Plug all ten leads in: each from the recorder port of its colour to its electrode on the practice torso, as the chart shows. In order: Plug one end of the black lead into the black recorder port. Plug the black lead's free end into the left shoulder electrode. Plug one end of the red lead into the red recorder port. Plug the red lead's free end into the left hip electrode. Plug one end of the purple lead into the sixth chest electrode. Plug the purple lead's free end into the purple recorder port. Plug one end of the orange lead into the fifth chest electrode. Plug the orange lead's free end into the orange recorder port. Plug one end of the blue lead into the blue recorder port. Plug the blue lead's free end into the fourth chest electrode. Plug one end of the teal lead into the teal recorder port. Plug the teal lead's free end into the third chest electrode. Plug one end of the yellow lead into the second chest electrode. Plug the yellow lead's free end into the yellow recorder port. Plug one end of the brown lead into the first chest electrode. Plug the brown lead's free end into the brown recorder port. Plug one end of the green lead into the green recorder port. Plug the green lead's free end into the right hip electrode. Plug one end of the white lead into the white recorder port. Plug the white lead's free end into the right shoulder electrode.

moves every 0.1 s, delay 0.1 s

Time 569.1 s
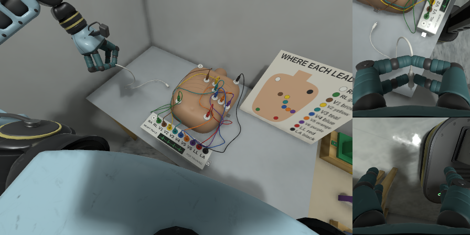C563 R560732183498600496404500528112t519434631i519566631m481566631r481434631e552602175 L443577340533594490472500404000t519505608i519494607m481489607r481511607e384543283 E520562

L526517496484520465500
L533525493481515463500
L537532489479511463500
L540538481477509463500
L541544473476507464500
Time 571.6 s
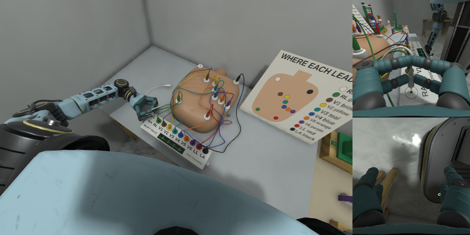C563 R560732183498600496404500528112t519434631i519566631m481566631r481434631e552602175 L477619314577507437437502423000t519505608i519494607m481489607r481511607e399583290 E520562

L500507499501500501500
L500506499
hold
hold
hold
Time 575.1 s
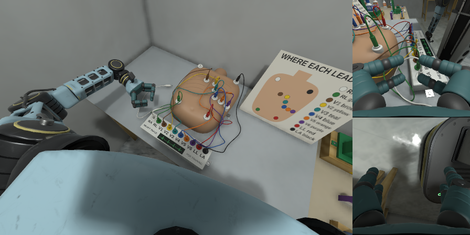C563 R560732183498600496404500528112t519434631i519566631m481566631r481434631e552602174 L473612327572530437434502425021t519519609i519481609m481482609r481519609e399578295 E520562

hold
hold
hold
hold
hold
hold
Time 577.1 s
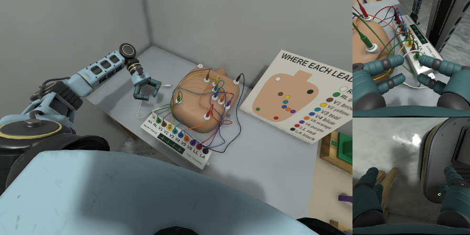C563 R560732183498600496404500528112t519434631i519566631m481566631r481434631e551602174 L474612330544552426413502450021t519519609i519481609m481482609r481519609e410577305 E520562

L505497510523536508500e525467528
L508497520524536506500e530465528
L512497532524537503500e537463528
L517497541523537501500e542462525
L519497549522537498500e546462522
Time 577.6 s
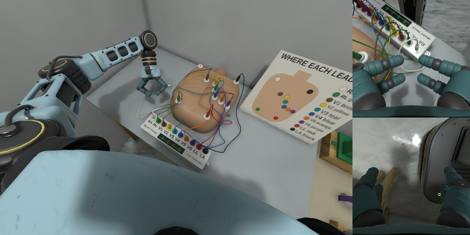C563 R560732183498600496404500528112t519434631i519566631m481566631r481434631e551602174 L476612335503575434400501496021t519519609i519481609m481482609r481519609e421565317 E520562

L519497554522538496500e546468517
L515497557521539494500e542475512
L511498558519540493500
L505500557517540492500
L501503554515540491500
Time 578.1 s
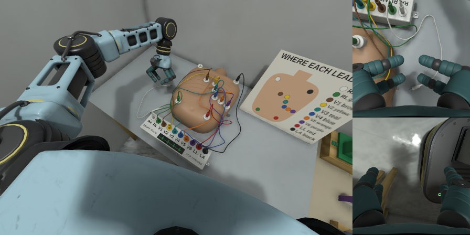C563 R560732183498600496404500528112t519434631i519566631m481566631r481434631e551602174 L481612356481590461411501546021t519519609i519481609m481482609r481519609e438554323 E520562

L500508549513541489500
L499513544512541488500
L500519533510541487500
L500526523509541487500
L500534512507540486500
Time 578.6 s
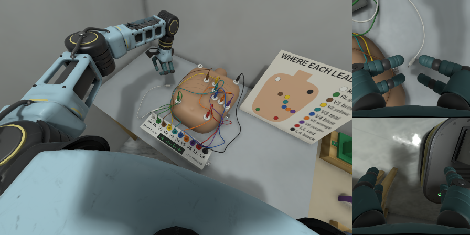C563 R560732183498600496404500528112t519434631i519566631m481566631r481434631e551602174 L482615375481597487447501585021t519519609i519481609m481482609r481519609e443553324 E520562

L499541505506538486500
L499545501504532487500
L499546499502525489500
L500538499501515492500
L500528498
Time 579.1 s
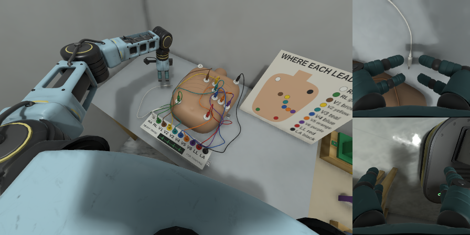C563 R560732183498600496404500528112t519434631i519566631m481566631r481434631e551602174 L482629379494600499492500600021t519519609i519481609m481482609r481519609e436560322 E520562

L500516498
hold
hold
hold
hold
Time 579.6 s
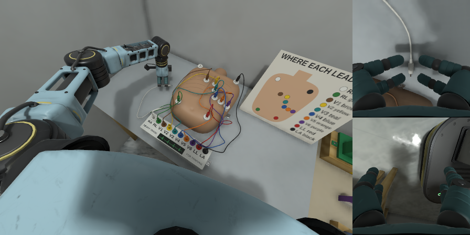C563 R560732183498600496404500528112t519434631i519566631m481566631r481434631e551602174 L482637379498600500499500600021t519519609i519481609m481482609r481519609e436563321 E520562

L500504499500501500500
L500509499
L500515499
L500520499
L500520499501500500500
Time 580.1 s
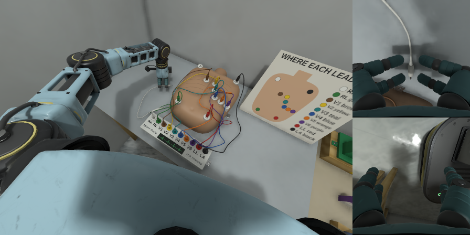C563 R560732183498600496404500528112t519434631i519566631m481566631r481434631e551602174 L482640379498600500500500600021t519519609i519481609m481482609r481519609e437564321 E520562

L500518499
L500515499
L499512499
L500508499
hold
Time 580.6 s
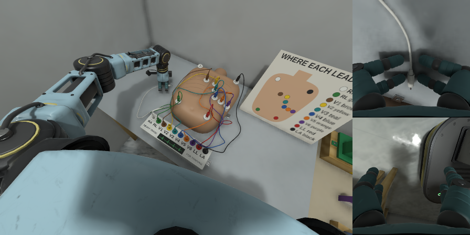C563 R560732183498600496404500528112t519434631i519566631m481566631r481434631e551602174 L482646379498600501500499600021t519518609i519482609m481482608r481518609e439568321 E520562

Lr500500501
Lt500495500i500505501m500504501r500496501
hold
Lt500495500r500496501
Lt500495500i500504501m500504501r500496501
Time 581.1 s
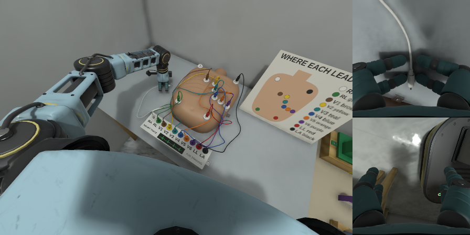C563 R560732183498600496404500528112t519434631i519566631m481566631r481434631e551602175 L482646379498600501500499600012t519514609i519486608m481486608r481515608e439568321 E520562

Lt500495501i500504501m500504501r500496501
Li500504501m500504501r500496501
Lt500495501i500504501m500498501r500501501
Lt500495500i500505500
Lt500495500i500505500
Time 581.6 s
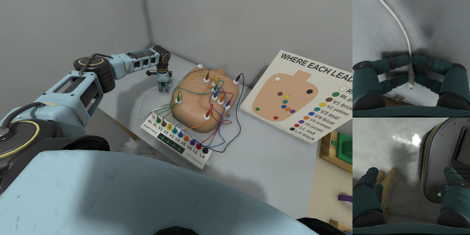C563 R560732183498600496404500528112t519434631i519566631m481566631r481434631e551602175 L482646379499600501500499600000t519507609i519491609m481488608r481513608e439568321 E520562

Lt500495500i500505500
Lt500499500i500501500m500500501r500500501
Lt500496496i500507495m500507496r500493496
Lt500492493i500512490m500513492r500487491
Lt500490491i500516486m500516488r500484488
Li500515488m500514489
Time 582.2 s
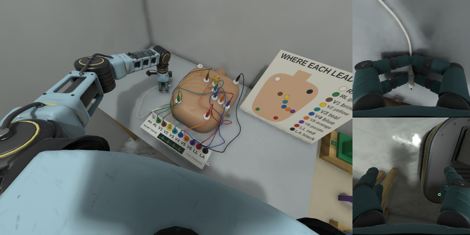C563 R560732183498600496404500528112t519434631i519566631m481566631r481434631e551602175 L482646379498600501500499600000t519505608i519493608m481489607r481511607e439568321 E520562

Lm500514490r500486490
L499503499t500491493
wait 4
L499495499
L499485499
L500467499500504502500e492483504
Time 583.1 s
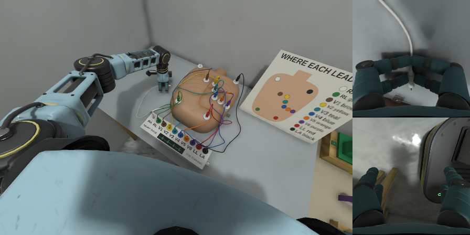C563 R560732183498600496404500528112t519434631i519566631m481566631r481434631e551602174 L482646379498600501500499600000t519505608i519494607m481489607r481511607e439568321 E520562

L500448499500508505500e493474506
L501432499501516511500e499466508
L501424499502523517500e504462507
L502423498504530522500
L503427498506534524500
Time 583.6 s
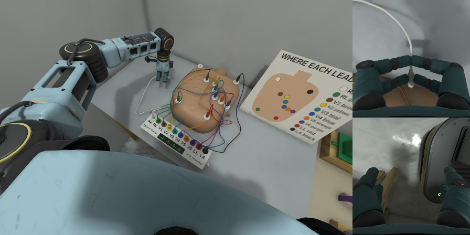C563 R560732183498600496404500528112t519434631i519566631m481566631r481434631e551602174 L482625379488599504517498599000t519505608i519494608m481489607r481511608e436558323 E520562

L507435499508537525500
L513444501510537524500
L524456505513538523500
L534467509515538522500
L542479513518538520500
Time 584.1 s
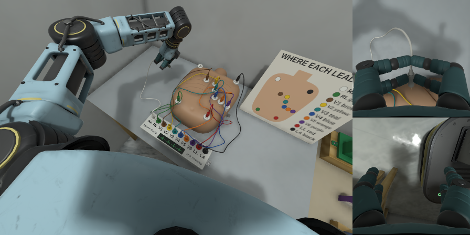C563 R560732183498600496404500528112t519434631i519566631m481566631r481434631e551602174 L486602380465589528561499579000t519505608i519494608m481489607r481511608e440546324 E520562

L548488515520538518500e529490500
L552494516522537516500
L554498516524537514500
L555500514526537511500
L554502512527538508500
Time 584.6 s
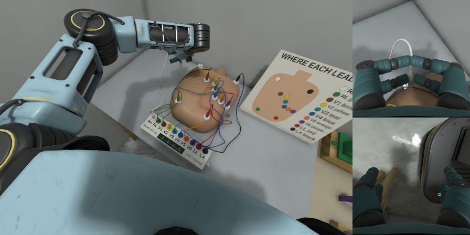C563 R560732183498600496404500528112t519434631i519566631m481566631r481434631e551602174 L505598388470568567591501541000t519505608i519494608m481489607r481511608e451543324 E520562

L553502510528538505500
L552502508528538503500
L550502506528538500500
L547503506528538498500
L539503505527537495500
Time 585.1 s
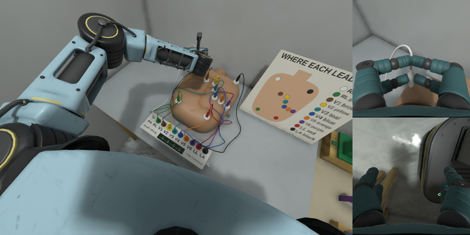C563 R560732183498600496404500528112t519434631i519566631m481566631r481434631e551602174 L526598393506537593600501493000t519505608i519494608m481490607r481511608e455545324 E520562

L530503505524536493500
L518504502520532493500
L509503501515528493500
L502503499510522495500
L499502499506516497500
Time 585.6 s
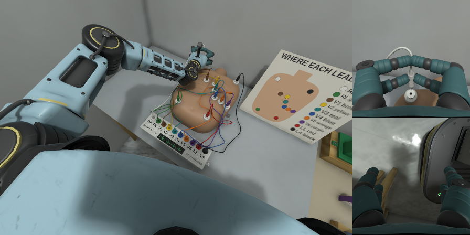C563 R560732183498600496404500528112t519434631i519566631m481566631r481434631e551602174 L537597395546508588588501453000t519505608i519494608m481490607r481511608e452551324 E520562

L498502499503510498500
hold
hold
hold
hold
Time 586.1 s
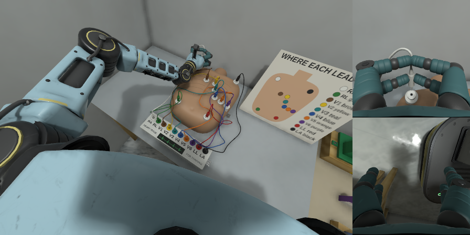C563 R560732183498600496404500528112t519434631i519566631m481566631r481434631e551602174 L537598394556504583583501444000t519505608i519494608m481490607r481511608e448552324 E520562

hold
hold
hold
L498499499
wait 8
L500501499500500501500
L501504499499500502500r500486488
L501507498
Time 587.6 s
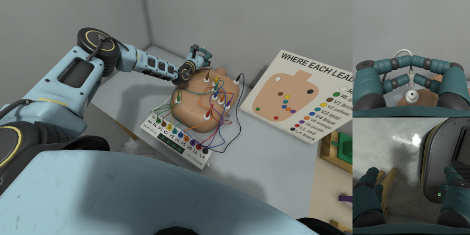C563 R560732183498600496404500528112t519434631i519566631m481566631r481434631e551602174 L536598394556504582583501444000t519505608i519494608m481490607r481511608e447552324 E520562

L501509498498500502500
L500508498
L500507499
L500506499
L500505499
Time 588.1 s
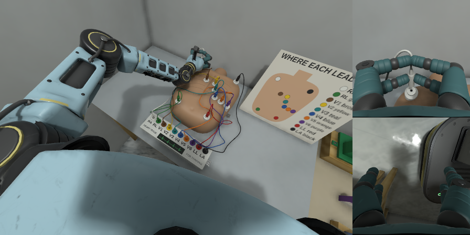C563 R560732183498600496404500528112t519434631i519566631m481566631r481434631e551602174 L537601394556507582582502443000t519505608i519494608m481490607r481511608e448553324 E520562

L500504499
hold
hold
hold
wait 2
L499502499
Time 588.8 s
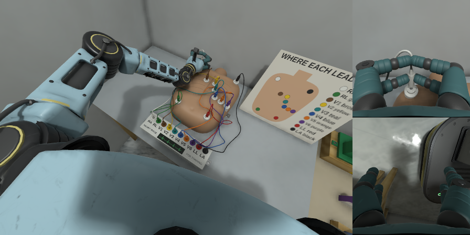C563 R560732183498600496404500528112t519434631i519566631m481566631r481434631e551602174 L537603394556507582582502443000t519505608i519494608m481490607r481511608e449554324 E520562

L498504498
L498506498
L499508499
L499509499
L499508500
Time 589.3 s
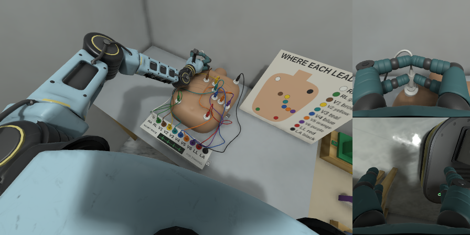C563 R560732183498600496404500528112t519434631i519566631m481566631r481434631e551602174 L537604394556507582582502444000t519505608i519494608m481490607r481511608e449555324 E520562

L499509499
L500510500
hold
hold
L500505500
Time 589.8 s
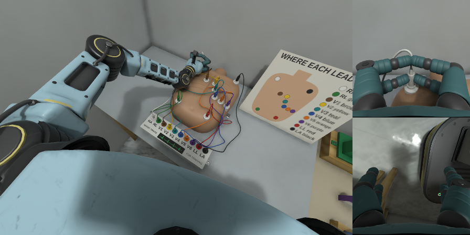C563 R560732183498600496404500528112t519434631i519566631m481566631r481434631e551602175 L537606394556507582583502444000t519505608i519494608m481490607r481511608e450556324 E520562

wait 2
L500502500t500493494i500511490m500511491r500488490
L500501500t500501498i500503496m500504496r500495495
L500500500t500510501i500492501m500496501r500504500
Lt500513502i500488502m500492502r500507501
L498500497t500513502i500487502m500492502r500507501
L496499493t500507501m500493502r500506501
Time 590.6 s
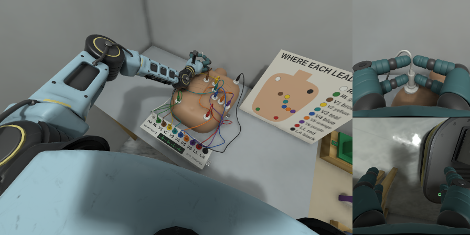C563 R560732183498600496404500528112t519434631i519566631m481566631r481434631e551602174 L537606394556507582582502444007t519512608i519489608m481487608r481514608e449556324 E520562

L492496488t500502500i500497500m500498501r500502501
L490492486
L490478488t500499500
L492463491
L491448496500500500500
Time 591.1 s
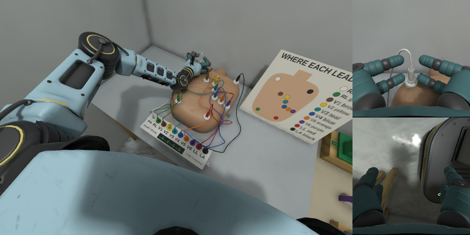C563 R560732183498600496404500528112t519434631i519566631m481566631r481434631e551602174 L534604390556507582582502443021t519519609i519482609m481482609r481518609e446554324 E520562

L490442500499500501500
L486451504498501501500
L480466509497501501500
L467482516496501502500
L454491524495500503500
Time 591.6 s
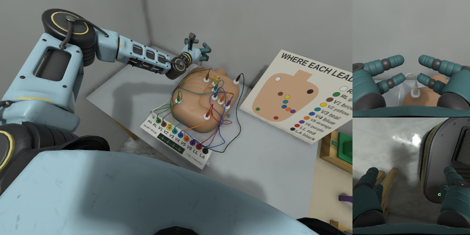C563 R560732183498600496404500528112t519434631i519566631m481566631r481434631e551602174 L530586391556509582582502443021t519518609i519482609m481482609r481518609e436542323 E520562

L443496528493500504500
L437498528493500504500t500506500i500494500m500494500r500506500
L434498525492500504500t500516507i500483508m500483508r500517508
L436499522493500504500t500517510i500481511m500481511r500519511
L443498518494500504500t500513508r500515509
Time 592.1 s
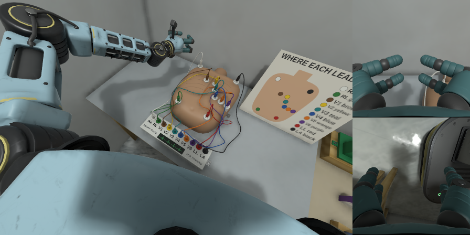C563 R560732183498600496404500528112t519434631i519566631m481566631r481434631e551602174 L510584400556519581582501443031t519524611i519477610m481477611r481523611e422539319 E520562

L453498515495500503500t500507505
L468499510t500503502
L482499506498499501500
hold
hold
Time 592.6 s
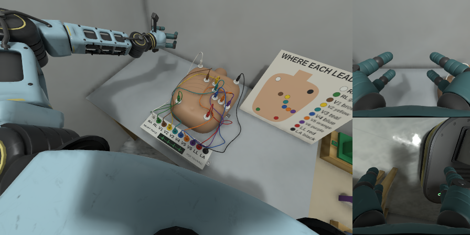C563 R560732183498600496404500528112t519434631i519566631m481566631r481434631e551602174 L493584406555526579582500443060t519538620i519462620m481462620r481538620e412538314 E520562

hold
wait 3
L501499498
hold
hold
hold
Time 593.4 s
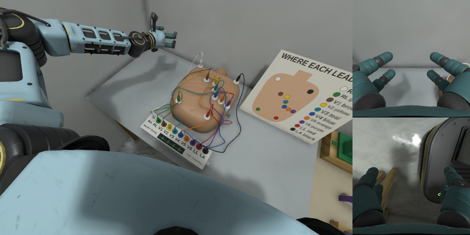C563 R560732183498600496404500528112t519434631i519566631m481566631r481434631e551602174 L492584407555526580582500443060t519538620i519462620m481462620r481538620e412538314 E520562

hold
hold
hold
hold
hold
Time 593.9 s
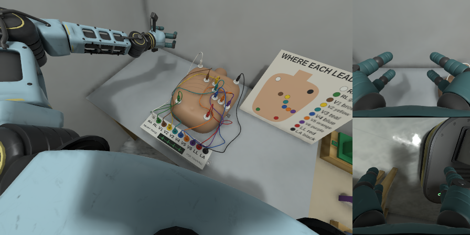C563 R560732183498600496404500528112t519434631i519566631m481566631r481434631e551602174 L492584406555526580582500443060t519538620i519462620m481462620r481538620e412538314 E520562

hold
hold
hold
hold
hold
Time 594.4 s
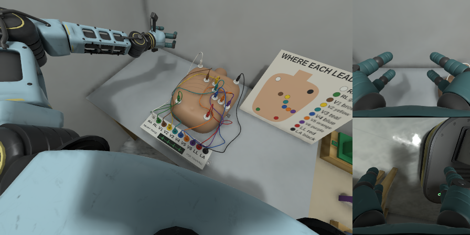C563 R560732183498600496404500528112t519434631i519566631m481566631r481434631e551602174 L492584406555526580582500443060t519538620i519462620m481462620r481538620e412538314 E520562

done
